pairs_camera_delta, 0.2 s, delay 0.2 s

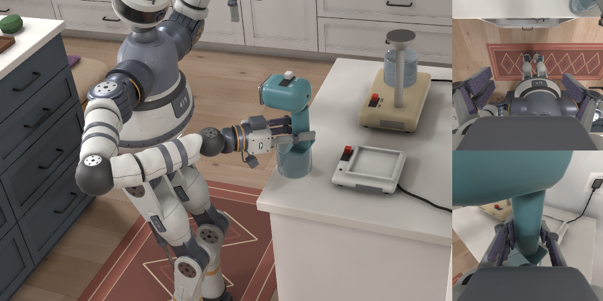R 185 -49 1608, 97 -13 22, 26 54 -80, 40. L 49 -361 1733, 12 80 58, -39 58 -72, 120. Camera 1944, -12 -80 -58

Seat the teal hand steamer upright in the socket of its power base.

R: position x=+0 y=+0 z=+0 grip=-16
